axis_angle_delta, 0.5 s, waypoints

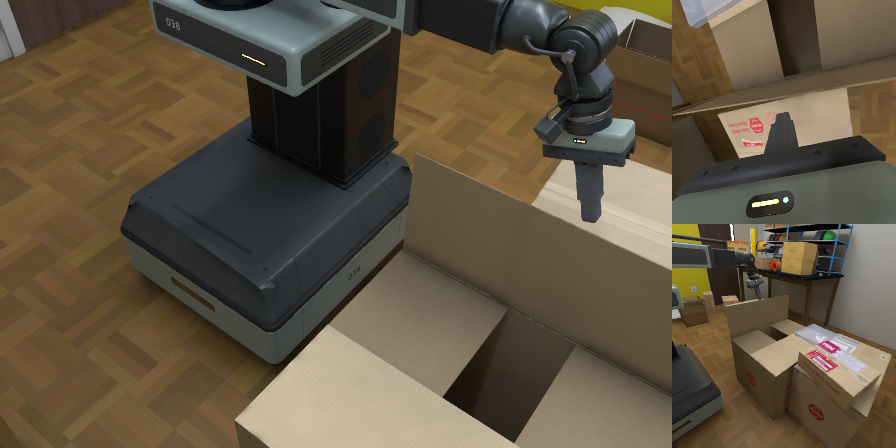R 52 700 619, 0 31 -95, 0 -95 -31, 0. Camera 835 839 1285, -56 -44 -70, -62 79 0

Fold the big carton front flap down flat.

position: 0.0 0.0 -5.9; rotation: 1.00 0.00 0.00 0.9
